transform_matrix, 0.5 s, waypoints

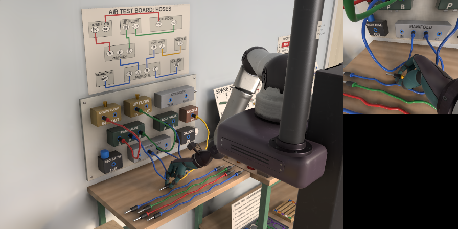R 498 16 872, 5 61 -79, 100 -7 0, 3, tips 15 33 124, 16 58 126, 7 45 63, -10 42 56, -22 42 51. Base. Camera -405 790 1604, 71 -61 -35, -66 -75 0
matrix: 0.056 0.997 0.048 0.498 0.787 -0.074 0.612 0.016 0.614 0.003 -0.789 0.872; gripper: 0.003; thumb: 0.015 0.033 0.124; index: 0.016 0.058 0.126; middle: 0.007 0.045 0.063; ring: -0.010 0.042 0.056; little: -0.022 0.042 0.051
base: 0.000 0.000 0.000

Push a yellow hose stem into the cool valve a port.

matrix: 0.055 0.997 0.047 0.474 0.787 -0.072 0.613 0.012 0.615 0.003 -0.789 0.874; gripper: 0.000; thumb: 0.015 0.043 0.121; index: 0.017 0.049 0.123; ring: -0.010 0.044 0.056; little: -0.021 0.041 0.051
